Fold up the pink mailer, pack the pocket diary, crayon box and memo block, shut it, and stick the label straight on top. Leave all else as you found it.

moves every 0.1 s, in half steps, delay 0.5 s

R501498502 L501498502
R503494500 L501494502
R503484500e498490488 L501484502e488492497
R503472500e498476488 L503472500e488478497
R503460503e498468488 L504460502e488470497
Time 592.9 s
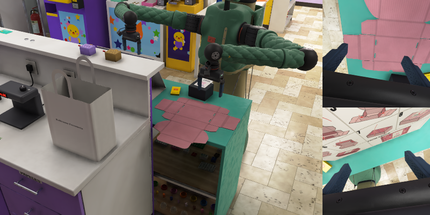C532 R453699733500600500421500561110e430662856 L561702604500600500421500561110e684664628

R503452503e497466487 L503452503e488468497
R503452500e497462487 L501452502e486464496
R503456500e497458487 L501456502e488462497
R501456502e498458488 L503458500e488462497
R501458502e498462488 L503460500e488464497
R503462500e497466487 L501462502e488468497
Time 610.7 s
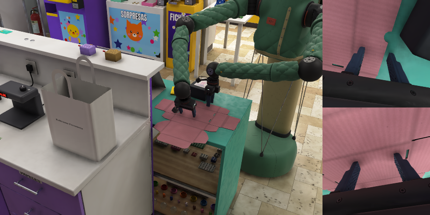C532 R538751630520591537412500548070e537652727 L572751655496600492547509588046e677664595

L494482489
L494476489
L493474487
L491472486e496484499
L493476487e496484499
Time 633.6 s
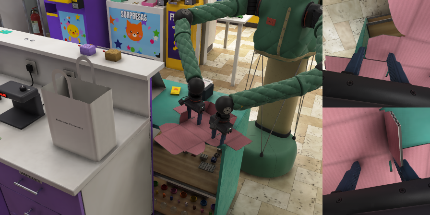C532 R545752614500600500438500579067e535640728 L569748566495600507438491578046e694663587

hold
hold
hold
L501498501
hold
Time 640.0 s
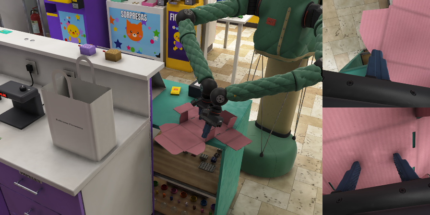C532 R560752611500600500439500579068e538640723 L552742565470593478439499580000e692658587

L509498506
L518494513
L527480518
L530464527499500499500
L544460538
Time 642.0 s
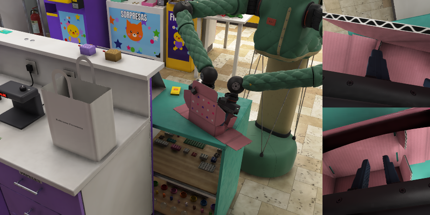C532 R560734621499600499439500579008e532627735 L575736582470593477439500579000e713654580

R472520480e508524475
R472516477
R474516480
R477518483
R484518487
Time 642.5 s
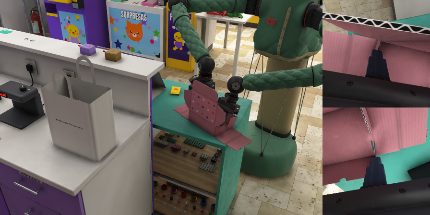C532 R557733635500600500439500579000e527625746 L575736582470593477439500579000e714654580

R490518490
R494512494
hold
hold
L499500501500500500528
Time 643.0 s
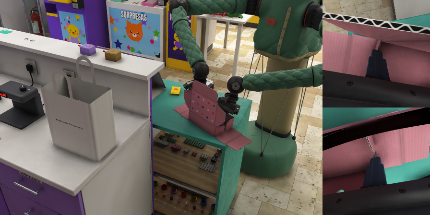C532 R551738629500600500439500579000e528629743 L575736582470593477439500579000e713654580

L503500503
L514520514
L526538525e503522503
L526552525e499528504
L517550520e492528506
L507532513e487528507
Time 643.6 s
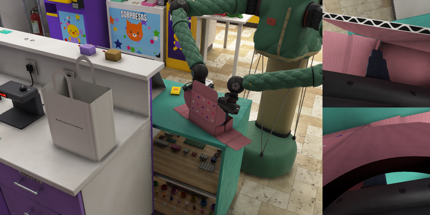C532 R550739628500600500439500579000e529630742 L575736582470593477439500579017e714654580

L501506504e486516506
Le487510504
L500498503500500500472
L500498503
hold
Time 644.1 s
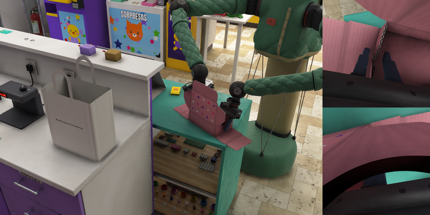C532 R550739628500600500439500579000e529630742 L579748586470593477439500579028e716659581

hold
hold
hold
R500498506
R499468516499500501500
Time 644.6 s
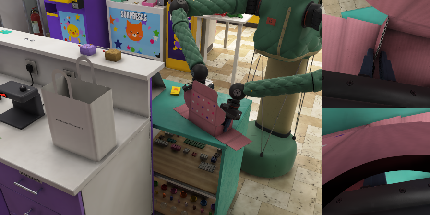C532 R550739628500600500439500579000e529630742 L579748586470593477439500579002e716659581

R493438527494500503500e490474527
R472448548487500504500e479474558
R452482568483498506500e472496579
R440502578482498507500e471508592 L500496503504500504500
R438506577480500509500e475512591 L500496500507500507500
R441516574482500507500e478522591 L501498499510500507500
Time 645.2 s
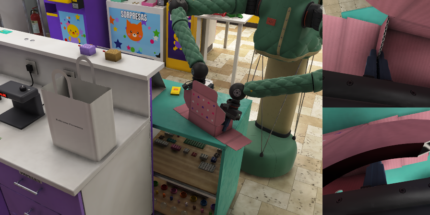C532 R549733631499600498439501579000e527626746 L579748586470593477439500579002e716659581

R448524567483498506500e483526579 L503496500510500507500
R458542554486498506500 L503496500506500506500
R469558540492500506500 L503498500503500503500
R482570527
R490570516e500544483
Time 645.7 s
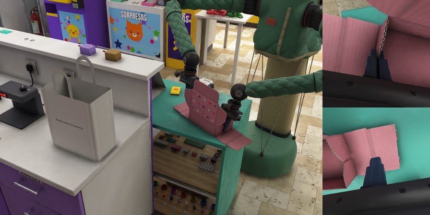C532 R534733649492598481438510578000e520624773 L580748586467593481439494579002e718660580

R497544508e501528479
hold
R503496500
R503496500
hold
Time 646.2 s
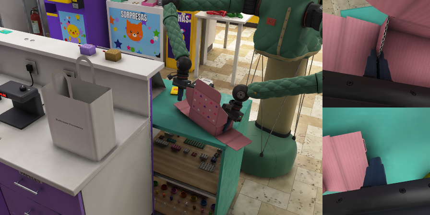C532 R526749659489596475437513577000e518633783 L580748586465592484439491579002e720661580

hold
hold
L504498501
hold
hold
hold
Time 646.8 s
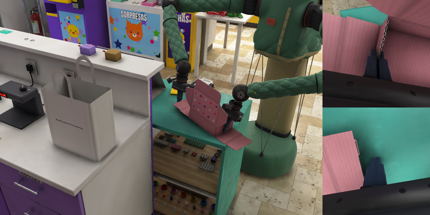C532 R526751659489596475437513577000e518634782 L580748586465592484439491579002e720661580

R510496493
R515496484
R515496484
R510492490
R506482497
R506470497499500499500 L499496504
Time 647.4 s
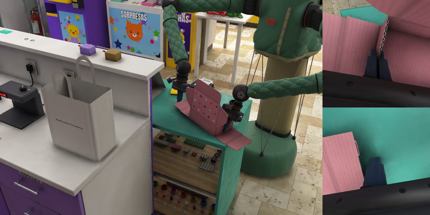C532 R527751658489596475437513577000e518634782 L580748586465592484439491579002e720661580

R507462493494498497500e500494500 L499496504500500500500
R511460489490496493500e500496503 L499496504497500497500
R517458480484496487500e499506510 L500498503494500497500
R521460476480494486500e499514510 L500498503494500497500
R528460469477492483500 L499496504496500496500
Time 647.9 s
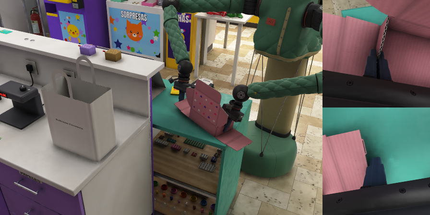C532 R529748656490596475437513577000e518633780 L580748586465592484439491579002e720661580

R531462463474492480500 L499498504494500494500
R535462459474492480500 L499498504494500497500
R534464460476492482540 L501498504494500497500
R524478473483496489540
R510490490493500496540
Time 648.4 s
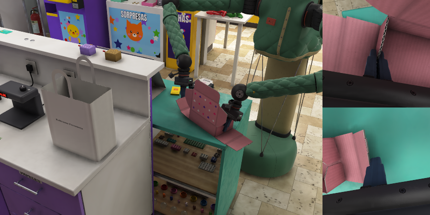C532 R533738650501592461436531570000e518632786 L580748586468593480439496579002e718660580

R504496499499500499540
R503496500500498500525
hold
R507498496500500500500e501504479
R525498474497500497500e503506460
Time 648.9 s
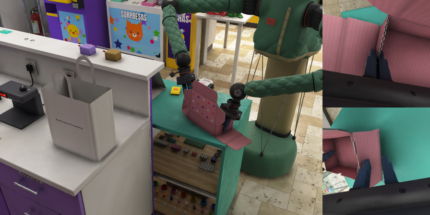C532 R539732643515583446438550561052e517637789 L580748587470593477440500580002e716659581

R544500450494498497500
R548512443
R545520446500500500492
R541518453e511516429
R537512457504500504487e514506424
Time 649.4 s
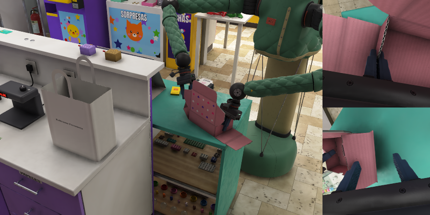C532 R541731640516582446438551560066e517637787 L580748587470593477440500580002e716659581

R525506472513504510500e515490425
R516506487521506515500e517480426
R507506496526508520500e519472426
R503514500526508520495e521478422 Le483504503
R501520501527508521500
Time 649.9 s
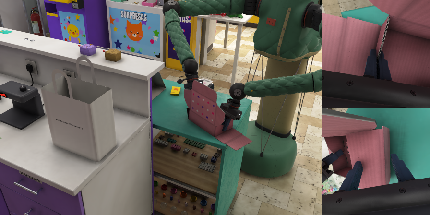C532 R551736626516582445438551559053e520639771 L580748587470593477440500580002e716660581

R499528501527508521496
R500534503527508521500
R499538504527508521495
R500536506521508518500
R499534507514504511494e522518449
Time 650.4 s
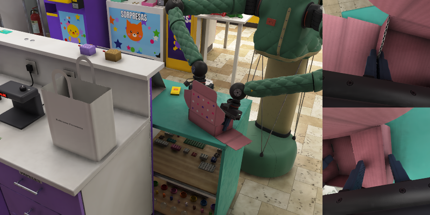C532 R553740624497594466436524573045e524631754 L580748587470593477439500580002e716659581

R496518510e511514474
R496506510501500501494
R494498511
R493496510500500500490
R492494511501500501490
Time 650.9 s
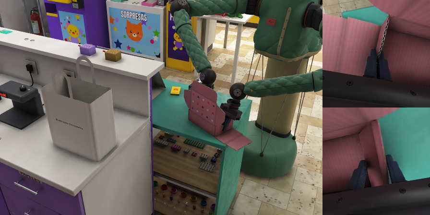C532 R553749625481597485439500579034e531629738 L580748586470593477439500580002e716658581

R494492511503500503490
R497492508501500501490
R500496506501498501493
R500506503
R501516501500498500497
